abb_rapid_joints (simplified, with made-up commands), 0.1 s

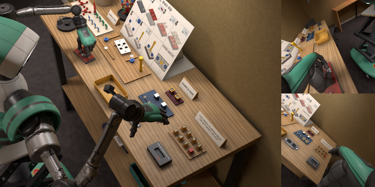R joints -48 77 107 112 95 -99 10, 365 -472 262, 0 0 -100, 100 0 0, 96, tips 15 -12 123, 21 106 124, 4 106 125, -13 107 122, -28 104 102. L joints 98 57 -87 89 124 -78 -57, 499 196 23, -19 1 -98, -3 100 1, 4, tips 17 -33 107, 18 -59 108, 6 -45 62, -10 -43 56, -22 -42 51. Torso joints 178. Base. Camera -129 -1064 1292, 41 52 -75, 79 -61 1
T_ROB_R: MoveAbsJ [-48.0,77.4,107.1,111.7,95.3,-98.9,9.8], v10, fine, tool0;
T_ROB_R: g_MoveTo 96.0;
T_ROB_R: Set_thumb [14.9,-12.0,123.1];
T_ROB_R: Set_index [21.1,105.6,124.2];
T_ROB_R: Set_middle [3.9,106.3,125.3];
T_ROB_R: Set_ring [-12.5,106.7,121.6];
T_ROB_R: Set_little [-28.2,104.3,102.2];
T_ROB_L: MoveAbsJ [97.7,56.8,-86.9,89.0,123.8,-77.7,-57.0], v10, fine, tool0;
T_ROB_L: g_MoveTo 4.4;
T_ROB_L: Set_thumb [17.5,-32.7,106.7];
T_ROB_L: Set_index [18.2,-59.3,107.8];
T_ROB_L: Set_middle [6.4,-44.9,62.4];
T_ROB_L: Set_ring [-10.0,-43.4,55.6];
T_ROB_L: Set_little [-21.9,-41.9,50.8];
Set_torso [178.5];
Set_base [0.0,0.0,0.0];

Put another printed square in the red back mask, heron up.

T_ROB_L: MoveAbsJ [96.2,56.9,-86.8,88.9,123.6,-76.7,-58.4], v80, fine, tool0;
T_ROB_L: g_MoveTo 0.0;
T_ROB_L: Set_thumb [17.7,-37.3,104.0];
T_ROB_L: Set_index [19.1,-53.8,104.7];
T_ROB_L: Set_ring [-10.1,-43.0,55.6];
T_ROB_L: Set_little [-21.6,-41.9,50.8];
Set_base [0.0,-0.1,0.0];
